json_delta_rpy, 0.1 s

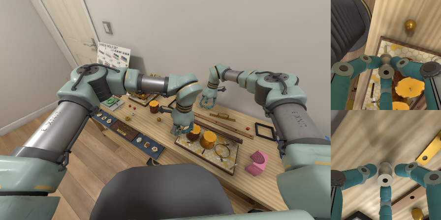R 643 -318 36, 0 0 -100, -93 38 0, 31, tips 0 -24 146, 20 12 146, -20 11 146. L 397 -94 113, 0 0 -100, 98 19 0, 15, tips 0 16 146, 14 -8 146, -14 -7 145. Base. Head -4 45. Camera 107 -7 549, 70 -5 -71, -6 -100 0

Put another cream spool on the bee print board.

{"right": {"grip": 0.16}, "left": {"position": {"x": 0.0, "y": 0.0, "z": 6.0}, "grip": 0.01}}
